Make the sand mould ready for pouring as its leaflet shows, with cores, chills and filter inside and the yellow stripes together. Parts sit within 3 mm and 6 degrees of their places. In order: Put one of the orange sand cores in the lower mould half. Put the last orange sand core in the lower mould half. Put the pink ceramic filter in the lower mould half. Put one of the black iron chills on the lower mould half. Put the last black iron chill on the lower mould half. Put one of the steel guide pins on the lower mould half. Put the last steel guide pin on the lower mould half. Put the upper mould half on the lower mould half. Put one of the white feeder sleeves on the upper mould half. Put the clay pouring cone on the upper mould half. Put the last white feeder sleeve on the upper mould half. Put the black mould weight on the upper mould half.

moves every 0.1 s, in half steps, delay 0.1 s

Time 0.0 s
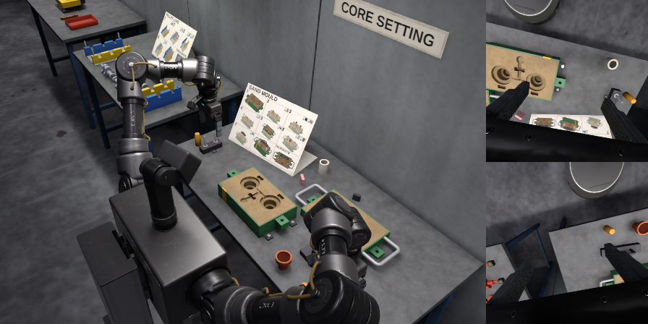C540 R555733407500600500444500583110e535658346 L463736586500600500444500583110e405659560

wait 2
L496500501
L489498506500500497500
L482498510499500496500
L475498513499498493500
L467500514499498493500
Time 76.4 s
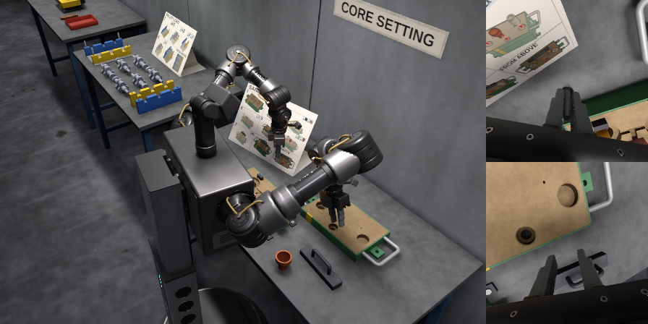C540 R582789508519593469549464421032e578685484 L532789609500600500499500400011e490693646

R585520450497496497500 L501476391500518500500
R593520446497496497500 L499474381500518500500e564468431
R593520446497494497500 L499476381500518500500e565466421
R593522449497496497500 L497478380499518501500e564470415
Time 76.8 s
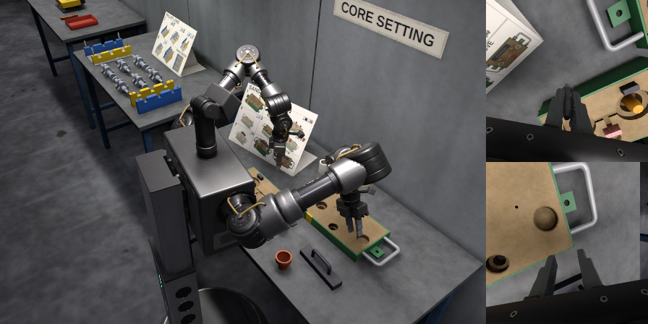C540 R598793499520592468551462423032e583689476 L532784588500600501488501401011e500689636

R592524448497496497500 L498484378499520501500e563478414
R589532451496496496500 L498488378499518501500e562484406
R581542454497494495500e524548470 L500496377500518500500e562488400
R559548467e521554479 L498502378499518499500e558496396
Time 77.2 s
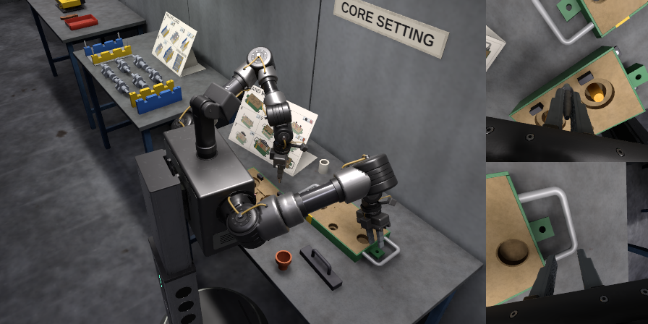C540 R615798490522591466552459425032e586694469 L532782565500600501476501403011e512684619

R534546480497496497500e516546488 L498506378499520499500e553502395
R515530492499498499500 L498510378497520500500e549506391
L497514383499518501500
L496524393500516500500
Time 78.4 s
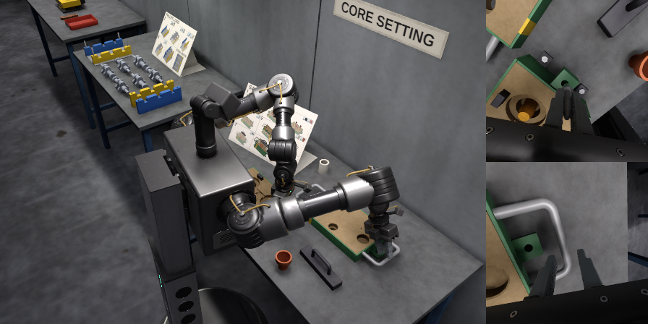C540 R621805486525591466553458426032e590702467 L531792526500600500456500410011e531691579

L500500503
L502504507
L503508508
L502510504
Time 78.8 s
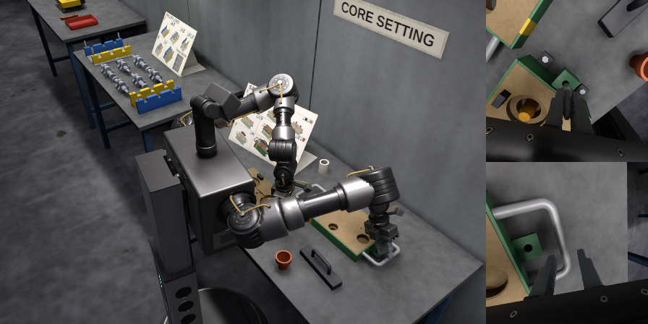C540 R621805486525591466553458426032e590702467 L532792527500600500456500410011e531691580

R500500500 L500512500
L500512500
L500512500
L499512501
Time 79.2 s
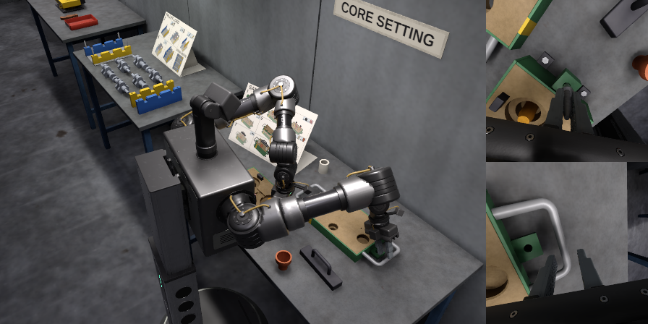C540 R621805486525591466553458426032e590702467 L532794527500600500456500410011e532693580

L499512501
L500512500
L500512500
L500514500
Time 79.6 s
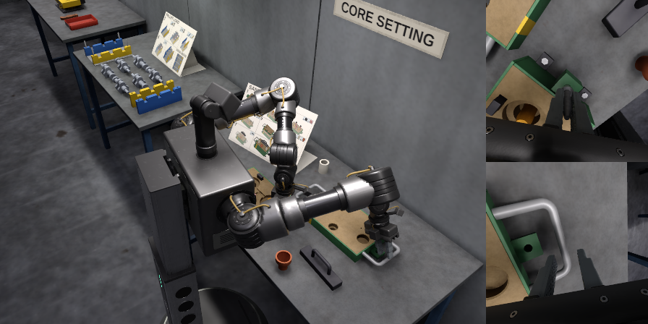C540 R621805486525591466553458426032e590703467 L532797527500600500456500410011e532695580

L499512501
L500512500
L500510500
hold
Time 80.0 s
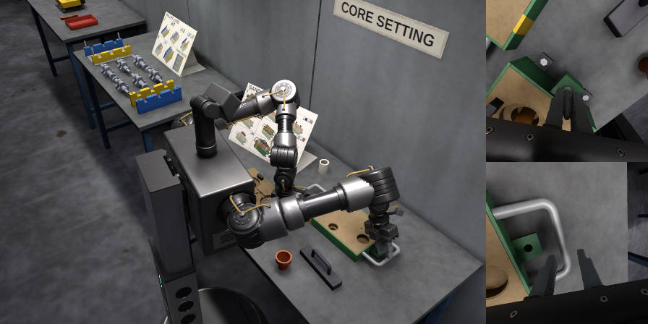C540 R621805486525591466553458426032e590703467 L532799527500600500456500410011e533697579

hold
L499502499500500500513
L500500500
hold
L500496500
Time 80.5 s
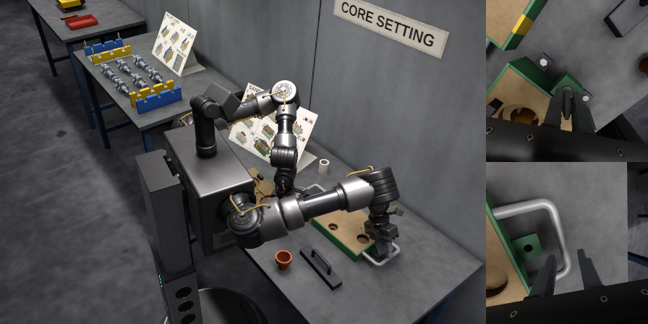C540 R621805486525591466553458426032e590703467 L532800527500600500456500410021e533697579

L497470500
L499442501
L502420504501492499500e471432509
L506420511504484498500
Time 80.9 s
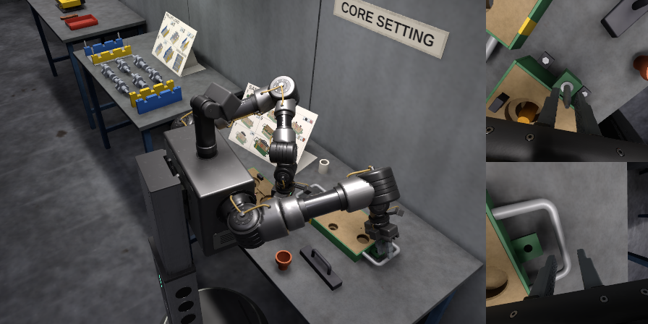C540 R621805486525591466553458426032e590703467 L532793528500600500457500410024e532694580

L519442527510474498500
L532468545514466496508
L546496562517460496500
L551512572517460496500
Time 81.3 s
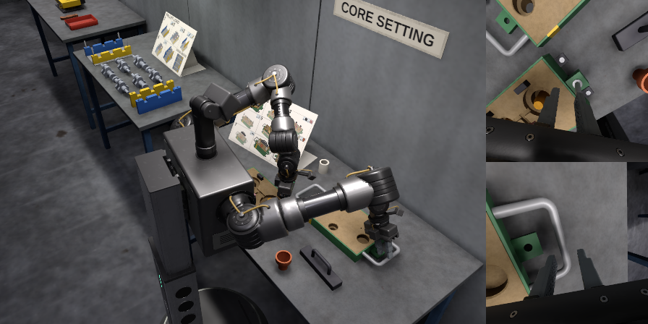C540 R621805486525591466553458426032e589703467 L536783533502600507474507404027e527684582

L556524579517458499500
L556528582517458499500
L557530580517460499500
L556530582517460499500
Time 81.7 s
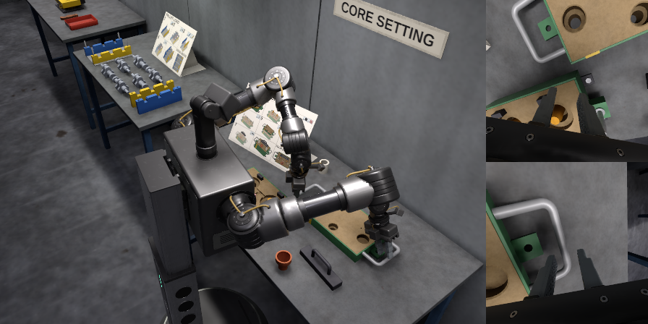C540 R621805486525591466553458426032e590703467 L547787548499598518501518402032e528686585

L556532582517460502500
L556532582517458502500e514532496
L554532578516460503500e516534488
L551534575516460503500
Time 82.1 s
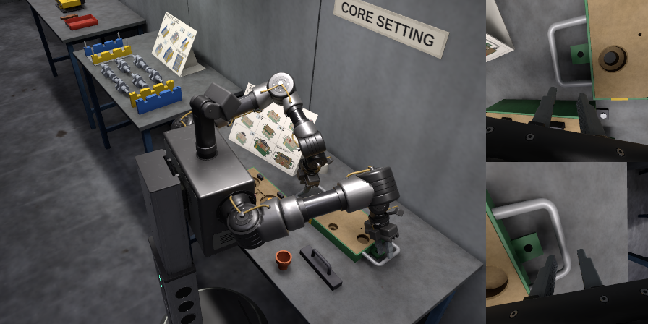C540 R621805486525591466553458426032e590703467 L557793564491596527527528408032e531693586

L544540568516460506500
L537546557516462506500
L526548540513468506500
L514544523510474504500
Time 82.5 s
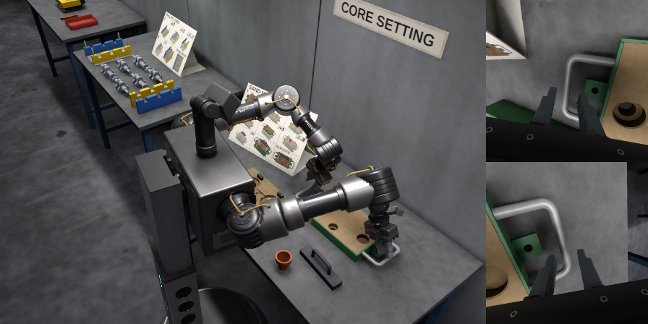C540 R621805486525591466553458426032e590702467 L565801576479592533548539421032e534702582

L506528508506486502500
L502512504503494500500
hold
hold
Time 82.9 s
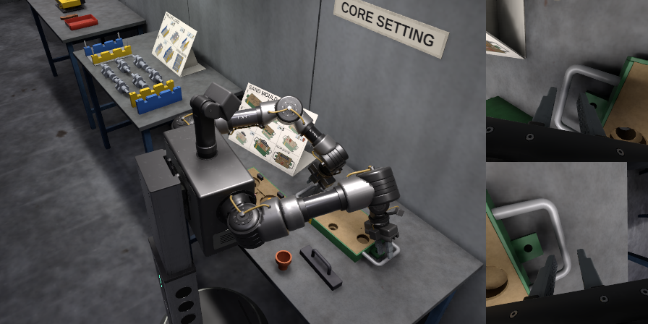C540 R621805486525591466553458426032e590702467 L567806578475591534554542427032e537710578

hold
R507524498 L492522509
R512546492500498500500e512548489 L485544516
R515558489e515562486 L481554521
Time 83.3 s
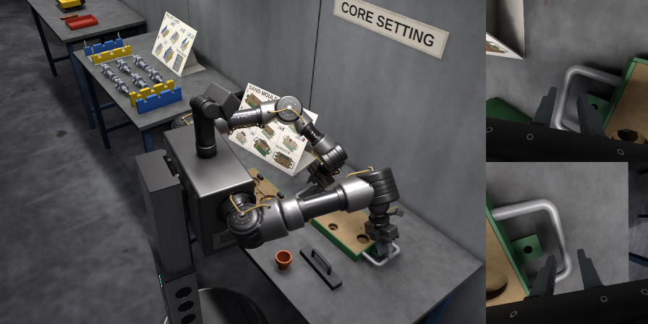C540 R622808486525591466553458426032e590703467 L566808579475591534554542427032e537711578

R515546489500498500468e512552484 L485544516500500500468
R509528492e507532493 L491526510
R501512496 L495512503
R499502499 L497502500500500500500
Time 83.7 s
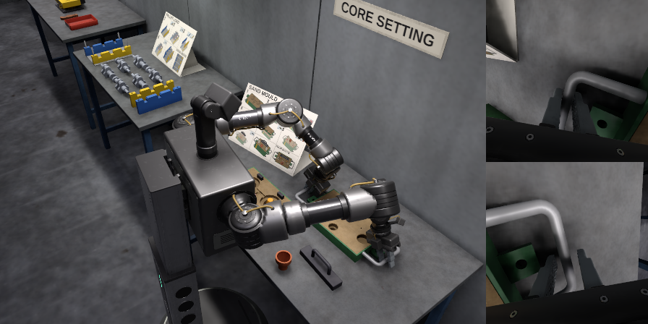C540 R624816484525591466554458427025e592713465 L563816582475591534554542427014e537716582

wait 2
R500500500
R503500497 L496502502
R502498494 L493500505
R504488493 L493490505
R504476493 L493476505
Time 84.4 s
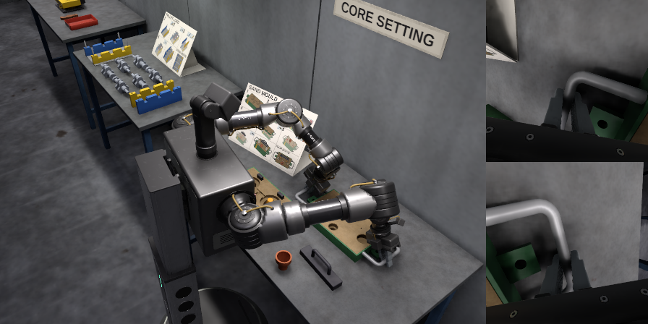C540 R624816484525591466554458427014e592714464 L563816582475591534554542427014e537716583

R504454493 L495456506
R501430493 L493432507
R498402493 L491408508
R493388493 L486392509503500500500e482414500
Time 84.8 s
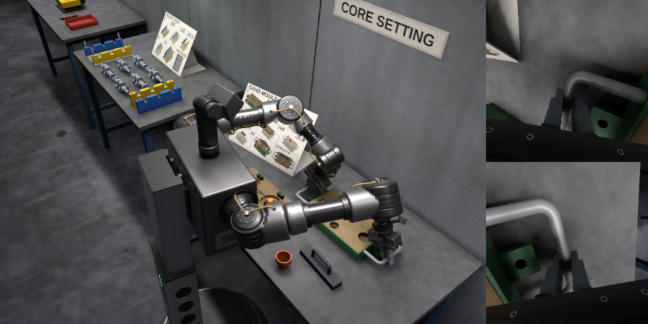C540 R625812484524591466555459427014e592710463 L564812582475591533553541426014e536712584

R480384498498502496500e479420487 L477386517e473398503
R463390505498504496500e470408500 L466390526503502500500e466398518
R438410512498506496500e469416510 L447412536503504500500
R417430518498508496500e469426523 L433434545503506500500
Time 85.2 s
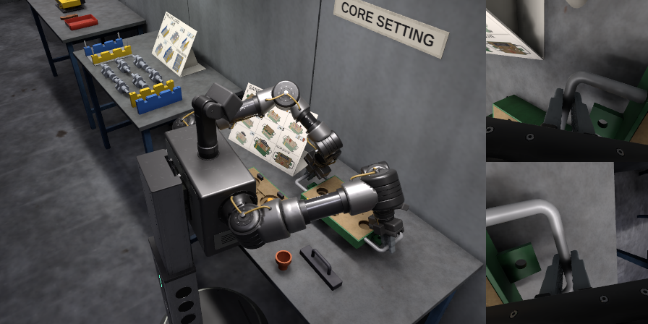C540 R622795485523591466554459427014e589697461 L562794583475591533553541426014e532696586

R404452521498508496500e471440530 L422454551501506501500
R399462523497508497500e472450534 L421464553501508501500
R401468521497508497500e478464534 L422468551503508503500
R402470520499508499500e471460541 L424470550504508501500
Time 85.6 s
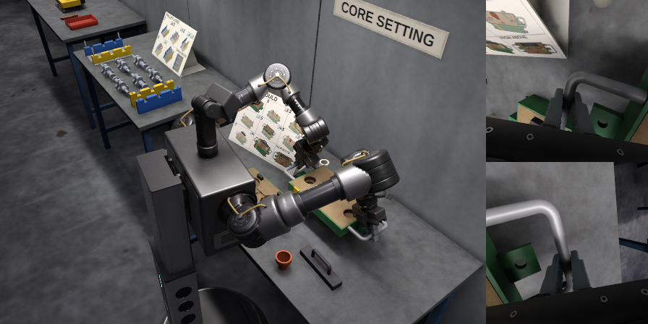C540 R605787490522591465550459424014e584686466 L550787591477591534550541423014e525687598

R402468520500508497500e463452548 L424468550504506501500
R399468520497508497500e462456549 L422470549501506501500
R398468522497508497500e466466547 L421468550501506501500
R399470523497508497500e469474547 L421470550503508500500
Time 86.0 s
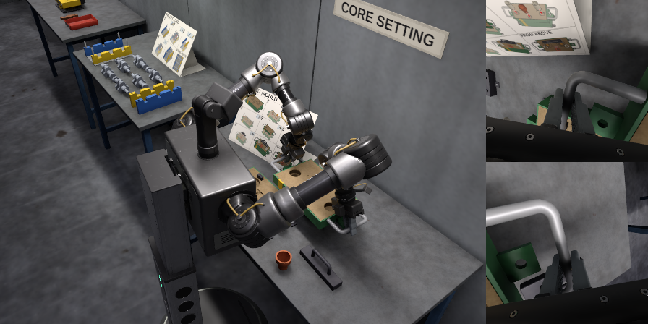C540 R587784495521591464546459421014e578680475 L537784599479591535545541421014e517682609

R401472522499508499500e466474547 L424470550504508501500
R405474520499508499500 L426470547504508501500
R413474516499508499500 L432472544504506501500
R421476513497506497500 L437474538504506501500
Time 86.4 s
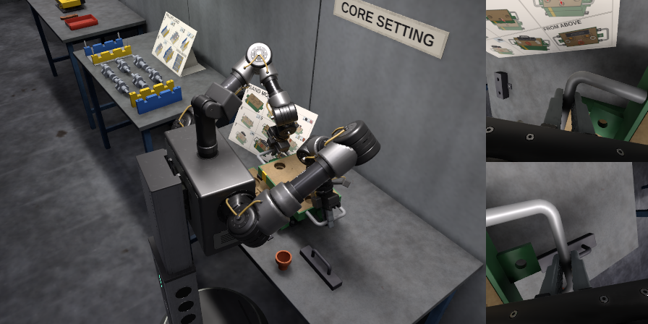C540 R568782501518591463542459419014e573677484 L524782608481591536541541418014e508678619

R438478509497504497500 L451476531
R456482504497504497500 L463478523
R479484497 L478482515
L489484506503500500500
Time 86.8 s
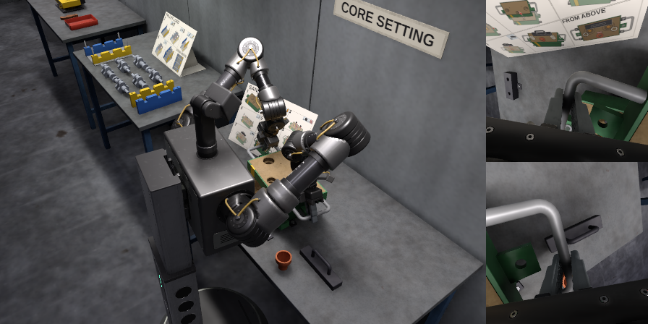C540 R556780505517591462539458418014e568675491 L515780613482591537538541417014e502676625

hold
L496484504
hold
B496500505
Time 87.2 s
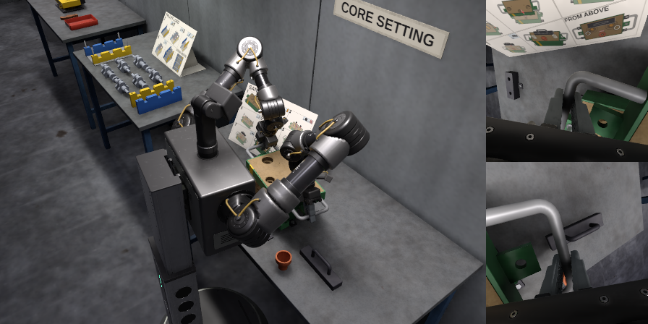C540 R555780505517591462539459418014e568675492 L514780613482591537538541417014e501675625

B486500519
L490484505 B472499538
R491482489 B463498553
R484480490499500496500 B461498555
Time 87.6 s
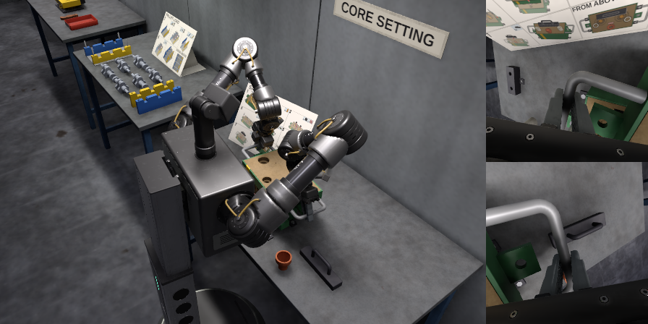C540 R552780508518591463543459420014e563675495 L506780614480591536542541419014e491676625

L480482505 B467498545
B480499526
hold
R524496489 L518488504
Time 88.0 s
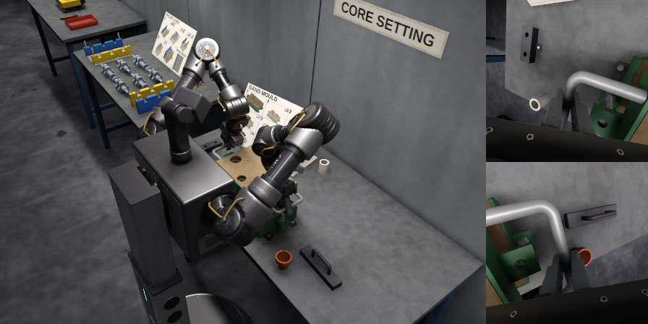C540 R534779514525591466552458426014e552675503 L475779613477592533553540425014e462676623

L511488504
hold
hold
hold
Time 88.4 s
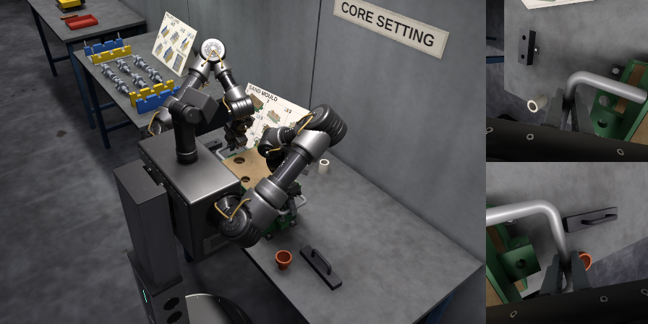C540 R538780513523591466553459425014e552675502 L480780613476591533552541425014e464676622

hold
hold
hold
hold
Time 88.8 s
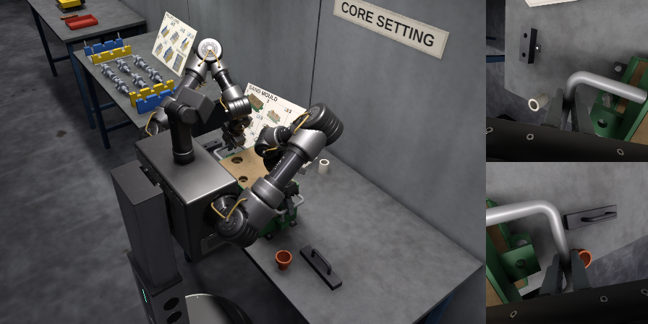C540 R537780513523591466552459426014e552675502 L478780612476591533552541425014e463676622

R492498496502500499500 L492498496502500499500
R492502496 L492502496
R495506497500500500500 L493506495500500500500
R499502498 L498500497
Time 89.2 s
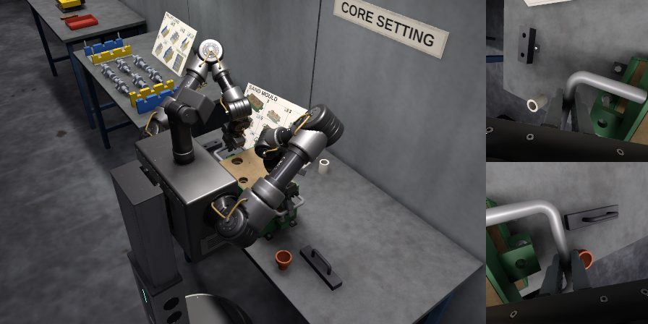C540 R536781513523591467552459425014e553677503 L478782612477591533552541425014e464677623

R496490498 L498490494
R493486498
hold
hold
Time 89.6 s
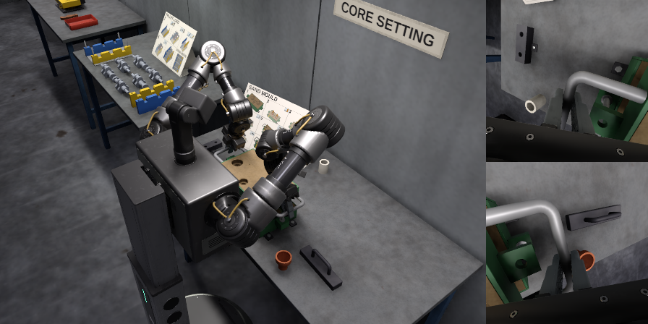C540 R537783513523591466553459426014e553678504 L478783612476591533552540425014e465678623

hold
hold
hold
hold
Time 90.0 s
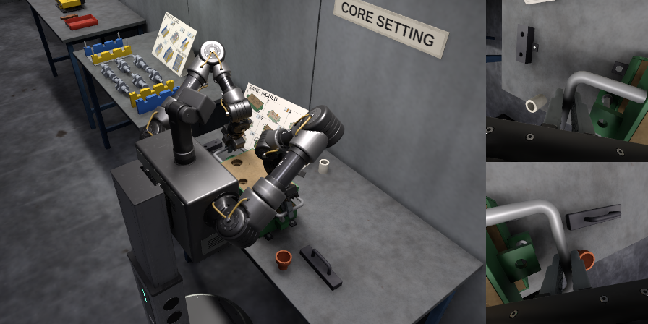C540 R536783513523591466553459425014e553678504 L478783612476591533552541425014e465678623

R493486495 L495484491
R493484495 L495484491
hold
hold
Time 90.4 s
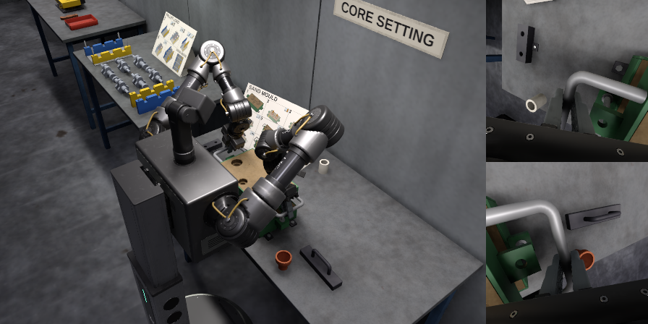C540 R536783513523591466553459426014e553678504 L477782612476591533552541425014e465678623

hold
R497492500 L502490496
R499496498 L505492496
L505492496
hold
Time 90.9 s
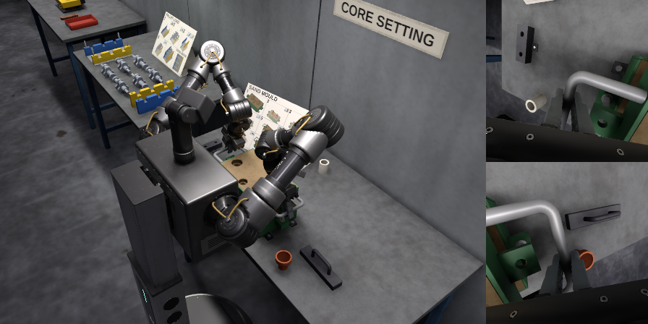C540 R536783513523591466552459425014e553678504 L478783612476591533552541425014e465678623

R496488498
hold
hold
hold
